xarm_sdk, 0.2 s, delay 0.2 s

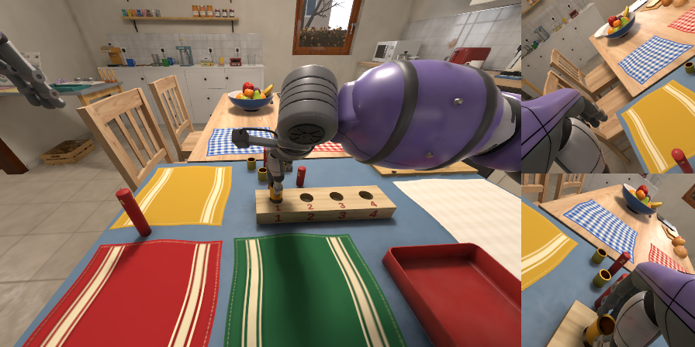R 555 -55 78, 0 0 -100, 100 1 0, 22, tips 15 26 124, 25 62 126, 6 65 125, -10 42 56. L 486 302 267, 0 0 -100, -100 0 0, 96, tips 15 12 123, 21 -106 124, 4 -106 125, -13 -107 122. Base. Camera 236 -4 332, 82 -4 -57, -5 -100 0
right.set_servo_cartesian([555.2, -54.6, 78.2, -180.0, 0.1, 90.5])
right.set_gripper_position(197)
right.move_thumb(14.6, 26.3, 124.2)
right.move_index(24.6, 62.3, 126.1)
right.move_middle(6.1, 64.8, 125.3)
right.move_ring(-10.3, 42.4, 56.1)
left.set_servo_cartesian([485.6, 302.0, 266.8, 180.0, 0.0, -90.0])
left.set_gripper_position(850)
left.move_thumb(15.1, 12.0, 123.1)
left.move_index(21.1, -105.7, 124.2)
left.move_middle(4.0, -106.2, 125.3)
left.move_ring(-12.5, -106.9, 121.5)
base.move(0.0, 0.0, 0.0)

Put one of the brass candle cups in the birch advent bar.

right.set_servo_cartesian([554.4, -55.8, 74.4, -181.2, -1.2, 90.5])
right.set_gripper_position(66)
right.move_thumb(17.2, 40.3, 120.8)
right.move_index(22.9, 53.8, 123.7)
right.move_middle(6.0, 59.3, 123.3)
right.move_ring(-10.3, 43.3, 55.2)
base.move(-0.2, 0.0, 0.0)
